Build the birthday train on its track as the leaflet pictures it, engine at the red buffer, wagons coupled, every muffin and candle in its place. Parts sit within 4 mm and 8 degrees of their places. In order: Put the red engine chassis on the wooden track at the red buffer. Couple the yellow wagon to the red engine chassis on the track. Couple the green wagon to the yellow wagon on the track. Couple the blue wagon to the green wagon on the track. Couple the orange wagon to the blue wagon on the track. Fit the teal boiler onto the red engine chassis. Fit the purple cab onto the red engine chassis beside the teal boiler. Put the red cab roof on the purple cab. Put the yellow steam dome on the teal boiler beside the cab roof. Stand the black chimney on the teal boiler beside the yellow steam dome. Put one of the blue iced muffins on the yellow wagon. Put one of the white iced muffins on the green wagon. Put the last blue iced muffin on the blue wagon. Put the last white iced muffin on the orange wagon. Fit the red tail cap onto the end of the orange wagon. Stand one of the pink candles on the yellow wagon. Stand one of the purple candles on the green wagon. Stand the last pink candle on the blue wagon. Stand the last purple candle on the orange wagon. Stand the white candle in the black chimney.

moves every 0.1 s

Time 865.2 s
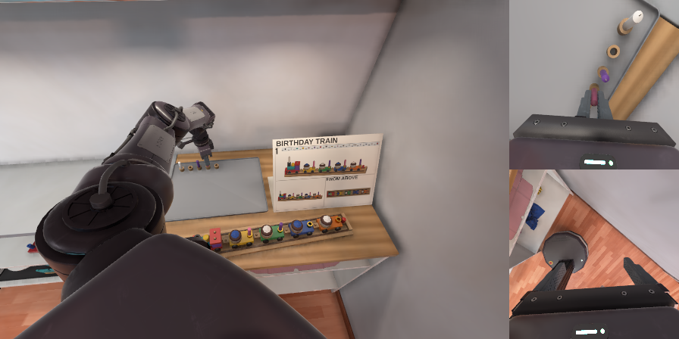C548 R600616209500600500574500433110e582519143 L440671414500600500457500590011e444568344 E542548

L500460497
L503461493500501500500
L509468488500502500500
L518480480500504500500
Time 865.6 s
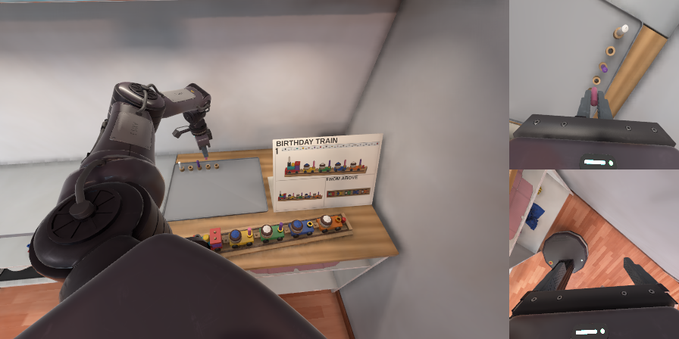C548 R600616209500600500574500433110e582519143 L442655412500600500458500591011e433556343 E542548

L526491470499506500500
L535497461499508500500
L543499455500510500500
L547499452500511500500
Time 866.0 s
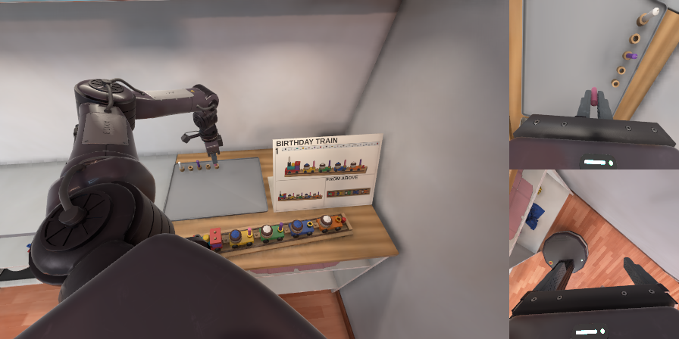C548 R600616209500600500574500433110e582519143 L457653396500600500470500595011e423553338 E542548

L549499453500511500500
L550499455500511499500
L550500456499511499500
L551500457499511500500e520496511
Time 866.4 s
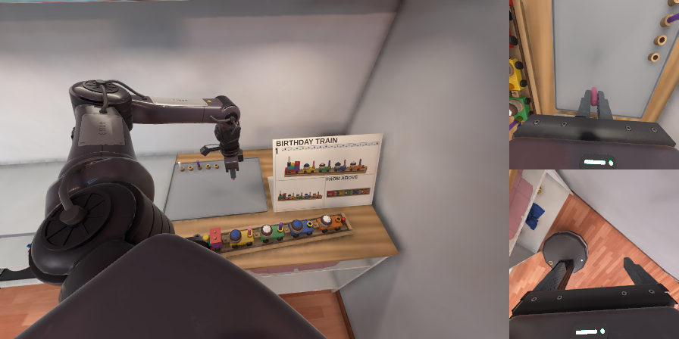C548 R600616209500600500574500433110e582519143 L478653377500600500486500599011e423554338 E542548

L551499458500511500500e527495513
L552499460500511500500e532497514
L553499461499511500500e541500514
L554499463499511500500e546500513
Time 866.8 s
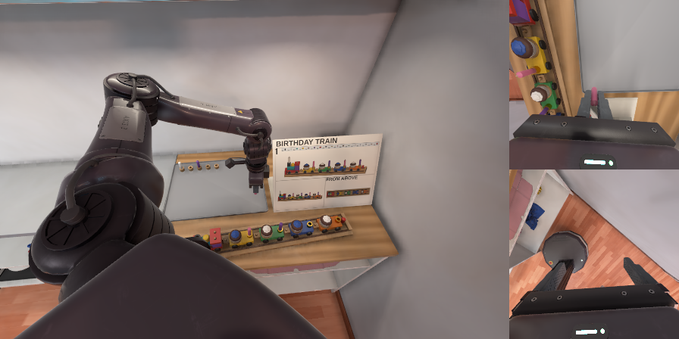C548 R600617209500600500574500433110e582519143 L501654359499600500503500600011e437552344 E542548

L555499464500511499500e551499510
L556499465500511499500
L557499467500511499500
L555500469500511500500
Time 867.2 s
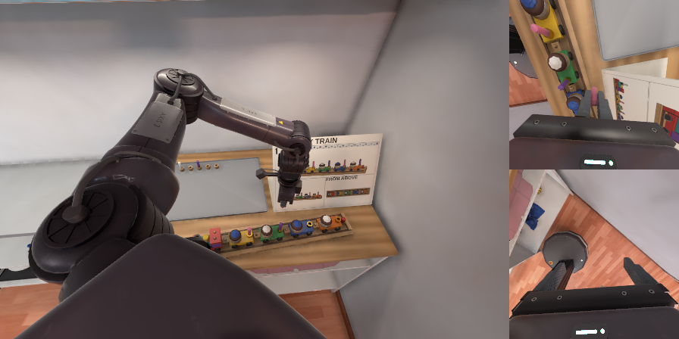C548 R600617209500600500574500433110e581519143 L526653344500600500520500598011e460552347 E542548

L552502472500510500500
L543508478500508499500
L532513484500506499500
L518514491
